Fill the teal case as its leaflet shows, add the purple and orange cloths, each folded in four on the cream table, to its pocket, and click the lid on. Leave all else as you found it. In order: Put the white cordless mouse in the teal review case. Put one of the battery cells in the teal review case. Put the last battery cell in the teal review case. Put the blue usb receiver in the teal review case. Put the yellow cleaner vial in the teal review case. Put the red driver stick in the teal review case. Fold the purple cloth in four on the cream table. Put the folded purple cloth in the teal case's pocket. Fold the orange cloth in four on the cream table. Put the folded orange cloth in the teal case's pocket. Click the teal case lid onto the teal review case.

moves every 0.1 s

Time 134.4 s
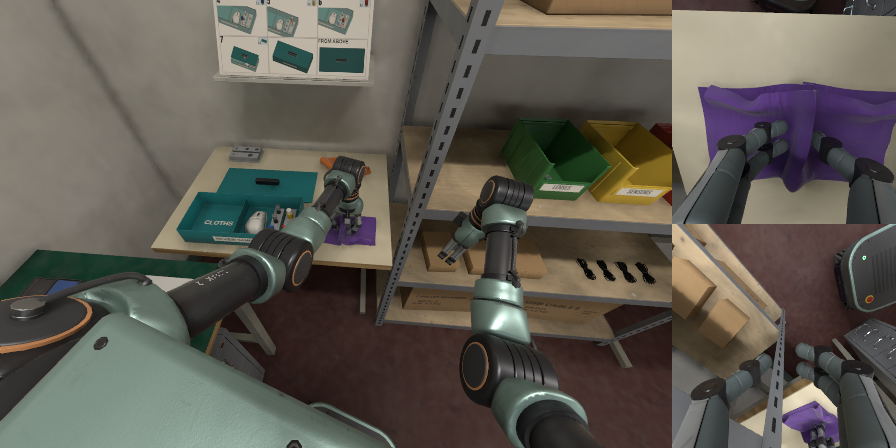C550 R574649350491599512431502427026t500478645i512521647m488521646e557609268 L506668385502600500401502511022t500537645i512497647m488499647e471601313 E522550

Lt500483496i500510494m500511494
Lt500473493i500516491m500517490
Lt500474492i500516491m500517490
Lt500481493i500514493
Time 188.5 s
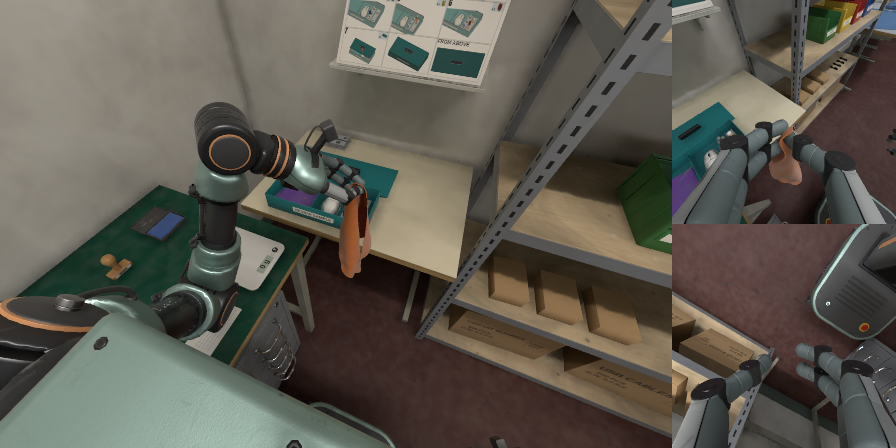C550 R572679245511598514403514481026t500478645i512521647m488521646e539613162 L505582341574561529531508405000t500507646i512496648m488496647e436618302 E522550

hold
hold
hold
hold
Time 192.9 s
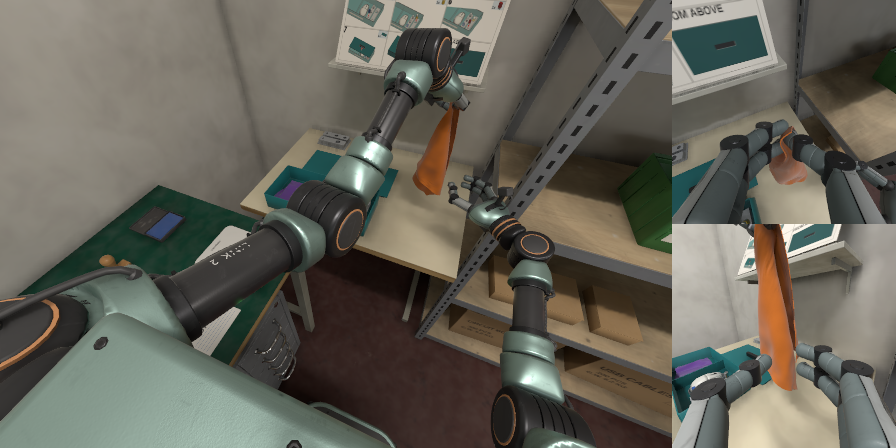C550 R579618381469504595595500531026t500478645i512521647m488521646e567620251 L566575405557561555564508424000t500507646i512497648m488497647e492575315 E522550

R499499498501500500500
R500499499
hold
L499499499
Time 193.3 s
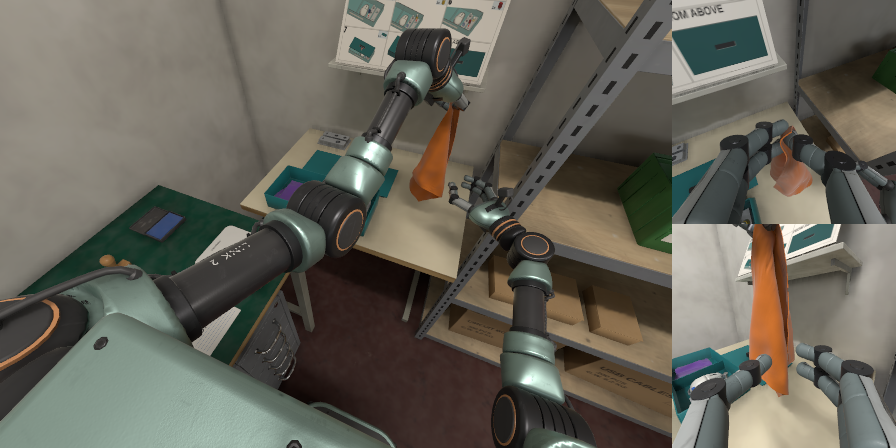C550 R579618381469503595595500531026t500478645i512521647m488521646e567620251 L566575405557561555564508424000t500507646i512497648m488497647e492575315 E522550

hold
hold
R498499498 L498498499
hold
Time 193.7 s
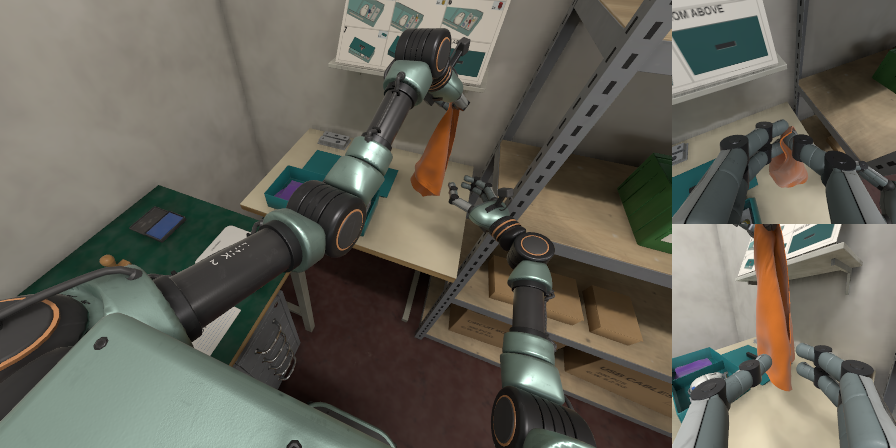C550 R579618381469503595595500531026t500478645i512521647m488521646e567620251 L566575405557561555564508424000t500507646i512497648m488497647e492575315 E522550

L498498499
hold
hold
R499498499
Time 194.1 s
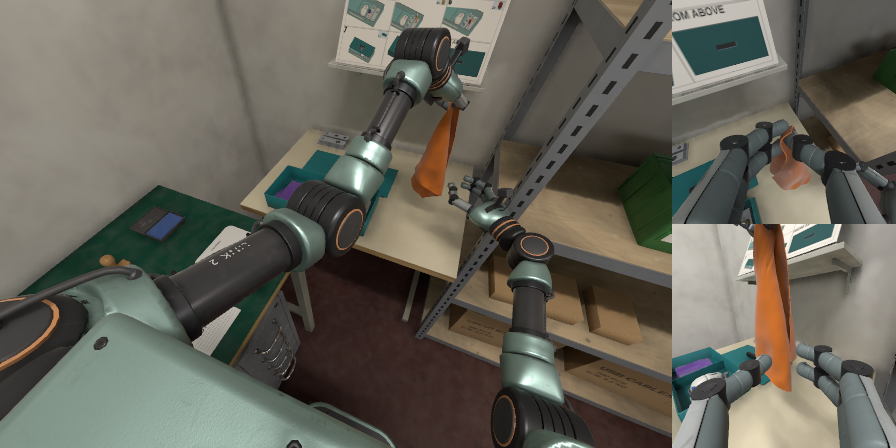C550 R579618381469503595595500531026t500478645i512521647m488521646e567620251 L566575405557561555564508424000t500507646i512497648m488497647e492575315 E522550

hold
hold
hold
hold
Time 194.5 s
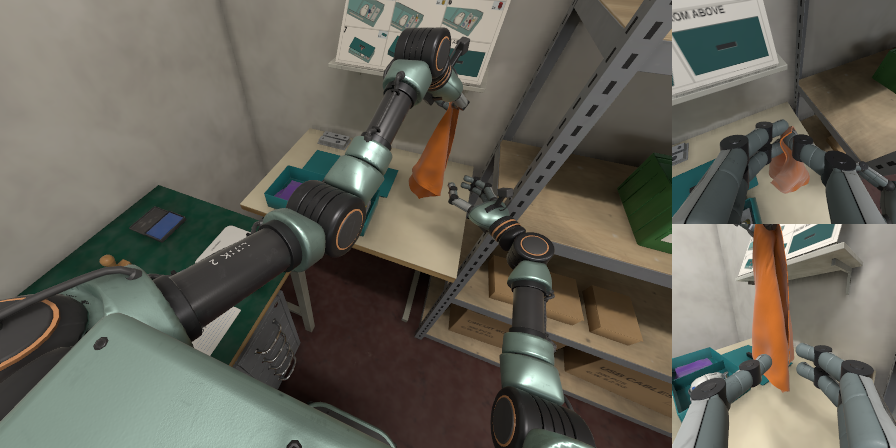C550 R579618381469503595595500531026t500478645i512521647m488521646e567620251 L566575405557561555564508424000t500507646i512497648m488497647e492575315 E522550

hold
hold
hold
hold
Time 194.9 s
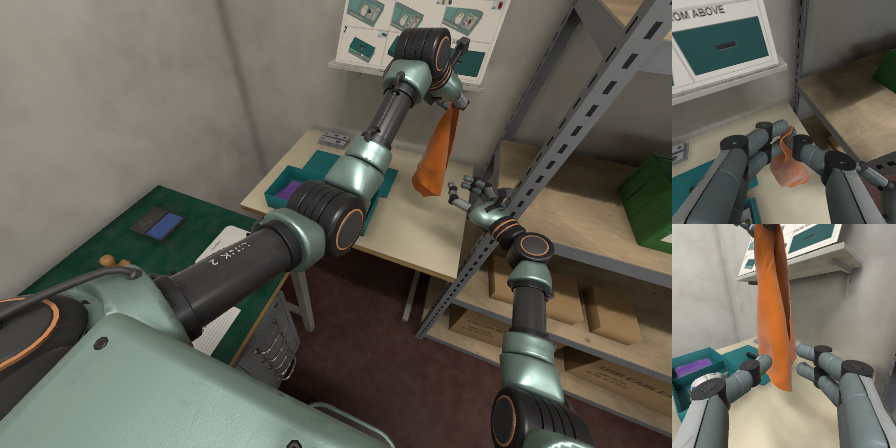C550 R579618381469503595595500531026t500478645i512521647m488521646e567620251 L566575405557561555564508424000t500507646i512497648m488497647e492575315 E522550

hold
hold
hold
hold
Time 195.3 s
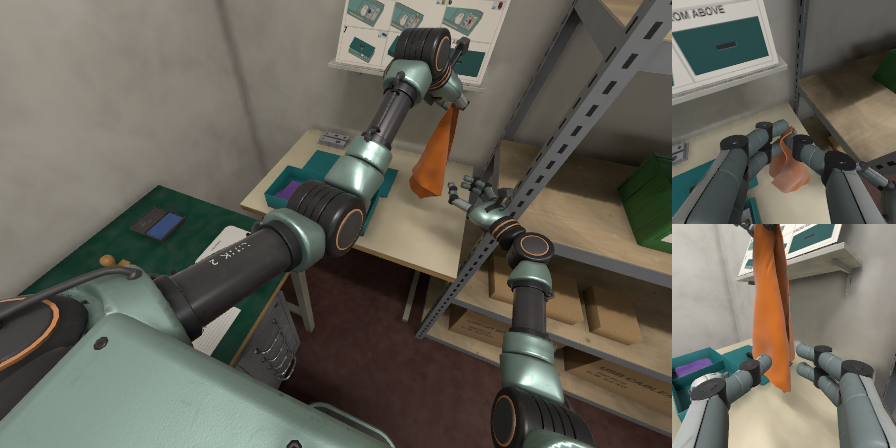C550 R579618381469503595595500531026t500478645i512521647m488521646e567620251 L566575405557561555564508424000t500507646i512497648m488497647e492575315 E522550

hold
hold
hold
hold
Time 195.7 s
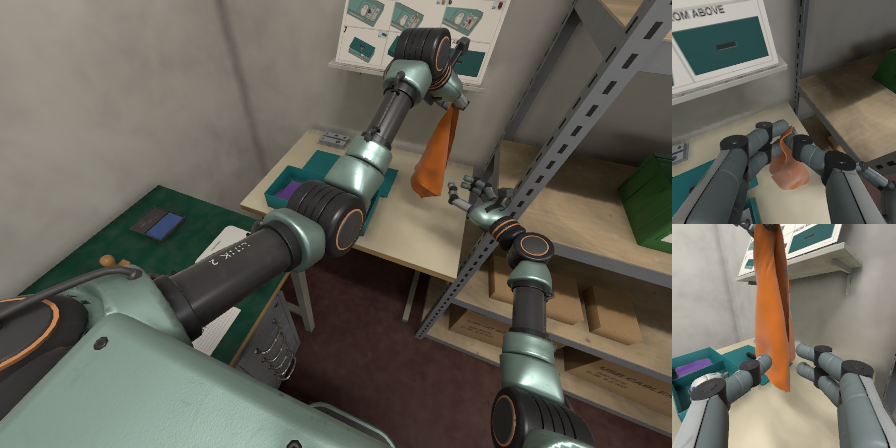C550 R579618381469503595595500531026t500478645i512521647m488521646e567620251 L566575405557561555564508424000t500507646i512497648m488497647e492575315 E522550

hold
hold
hold
hold
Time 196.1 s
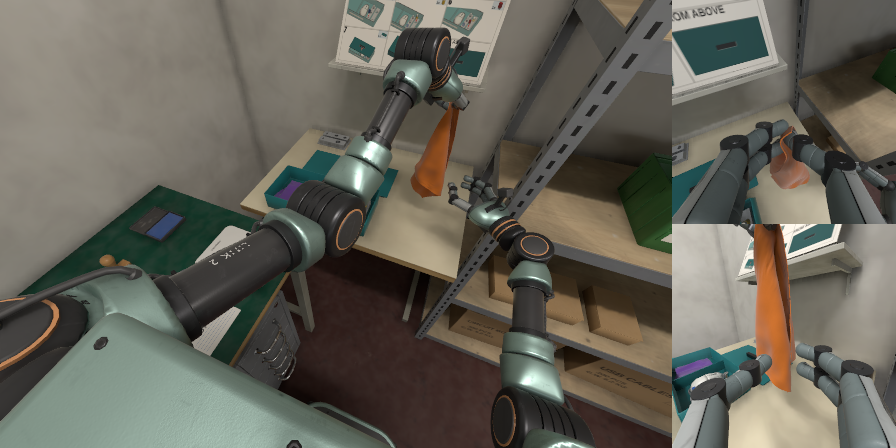C550 R579618381469503595595500531026t500478645i512521647m488521646e567620251 L566575405557561555564508424000t500507646i512497648m488497647e492575315 E522550

hold
hold
hold
hold
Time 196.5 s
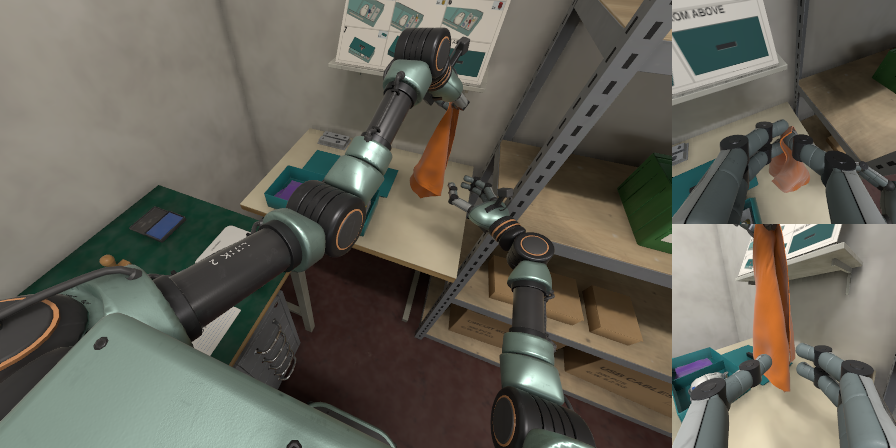C550 R579618381469503595595500531026t500478645i512521647m488521646e567620251 L566575405557561555564508424000t500507646i512497648m488497647e492575315 E522550

hold
hold
hold
hold
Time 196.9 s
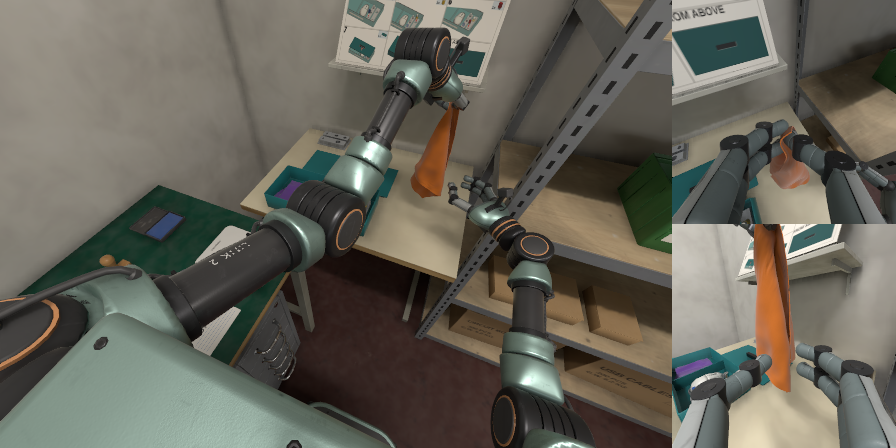C550 R579618381469503595595500531026t500478645i512521647m488521646e567620251 L566575405557561555564508424000t500507646i512497648m488497647e492575315 E522550

hold
hold
hold
hold
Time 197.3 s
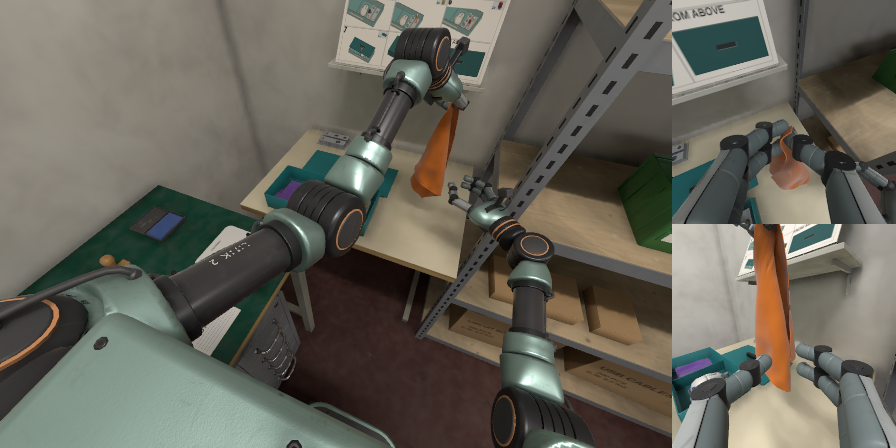C550 R579618381469503595595500531026t500478645i512521647m488521646e567620251 L566575405557561555564508424000t500507646i512497648m488497647e492575315 E522550

hold
hold
hold
hold
R498495500 L498499497500501500500
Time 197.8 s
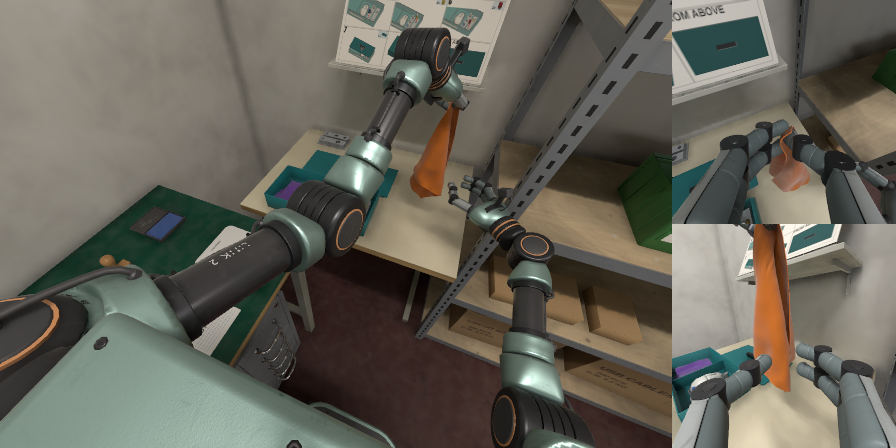C550 R579618381469503595595500531026t500478645i512521647m488521646e567620251 L566575405557561555564508424000t500507646i512497648m488497647e492575315 E522550

R497491501499501500500 L496499496500503500500
R496488502 L495499495500504500500
R496488502499501499500 L495499495500504500500
R496487502500501499500 L496499494500504500500
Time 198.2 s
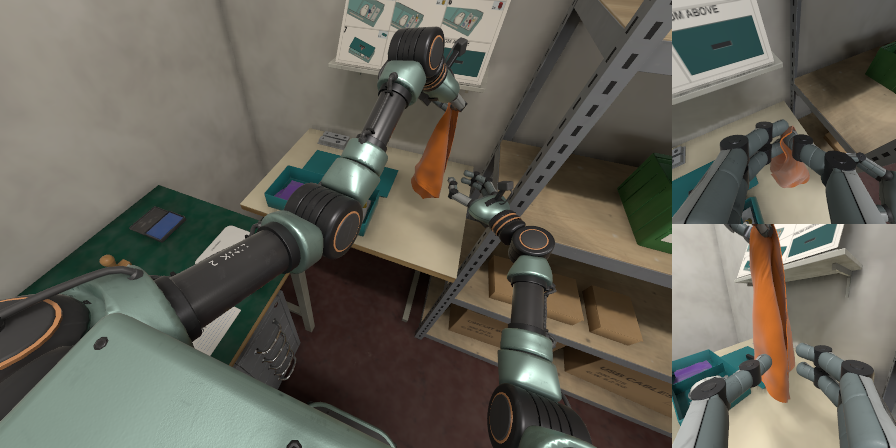C550 R578614382470505595595500530026t500478645i512521647m488521646e566620252 L565575404560561551560509420000t500507646i512497648m488497647e491577315 E522550

R496487501500502500500 L497499495500503500500
R497488501 L497499494500504500500
R497488501499501500500 L496498494500504500500
R496488502499501500500 L496498495500504500500
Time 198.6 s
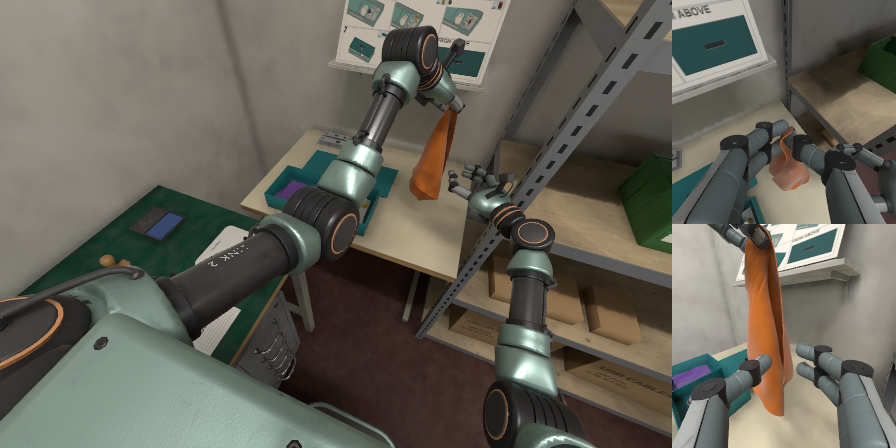C550 R577609383472506596596501528026t500478645i512521647m488521646e565619253 L564575402563561548555509417000t500507646i512497648m488497647e490579315 E522550

R496488502 L497499495500503500500
R496487502500502500500 L496499495500503500500
R497487502500502499500 L496499495500504500500
R496488502 L496499495500504500500
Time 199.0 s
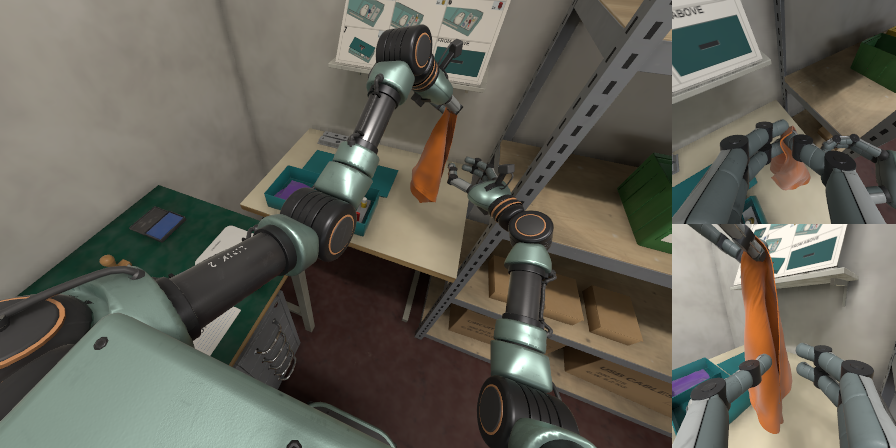C550 R576605384474506596597500526026t500478645i512521647m488521646e563619255 L563575400565561545551509414000t500507646i512497648m488497647e489580315 E522550

R496488501499501500500 L497499495500504500500
R497489501499501500500 L497499495500504500500
R497491501 L497499495500503499500
R498494500
